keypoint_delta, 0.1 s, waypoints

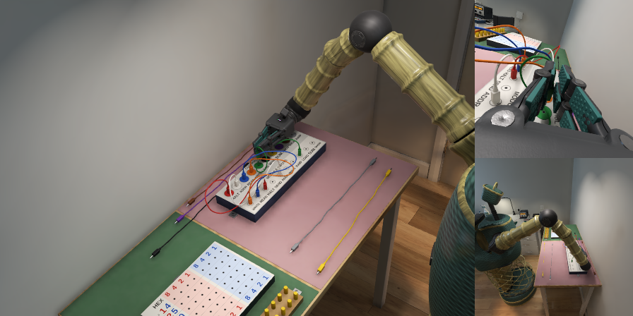R -25 1154 1402, -63 10 -77, -78 0 63, 10. Base. Camera 1270, -6 65 76, 100 9 0

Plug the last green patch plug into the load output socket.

R499517501494503507509503494 B500500500
